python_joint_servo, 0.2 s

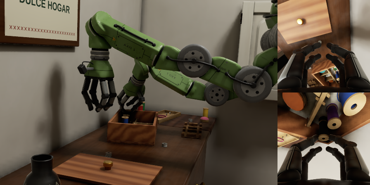R joints -14 24 33 60 112 117 99, 691 -170 95, 42 -39 -82, 68 74 0, 24, tips 19 -20 147, 18 20 147, -18 13 145, -18 -13 145. L joints 5 37 61 16 119 149 -83, 639 246 169, 0 0 -100, 96 -29 0, 13, tips 18 14 146, 18 -15 146, -18 -15 146, -18 14 147. Torso joints 831. Base. Camera 213 1164 359, 30 -94 -14, -95 -31 5
right.servo_j([-0.244, 0.419, 0.575, 1.047, 1.953, 2.042, 1.730])
right.gripper.move(0.024)
right.move_thumb(0.019, -0.020, 0.147)
right.move_index(0.018, 0.020, 0.147)
right.move_middle(-0.018, 0.013, 0.145)
right.move_ring(-0.018, -0.013, 0.145)
left.servo_j([0.088, 0.639, 1.057, 0.285, 2.074, 2.608, -1.456])
left.gripper.move(0.013)
left.move_thumb(0.018, 0.014, 0.146)
left.move_index(0.018, -0.015, 0.146)
left.move_middle(-0.018, -0.015, 0.146)
left.move_ring(-0.018, 0.014, 0.147)
torso.move(0.831)
base.move(0.000, 0.000, 0.000)

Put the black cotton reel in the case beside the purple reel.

right.servo_j([-0.244, 0.413, 0.553, 1.051, 1.973, 2.010, 1.758])
right.gripper.move(0.009)
right.move_thumb(0.019, -0.015, 0.145)
right.move_index(0.018, 0.013, 0.145)
right.move_middle(-0.018, 0.013, 0.144)
right.move_ring(-0.018, -0.013, 0.144)
left.gripper.move(0.012)
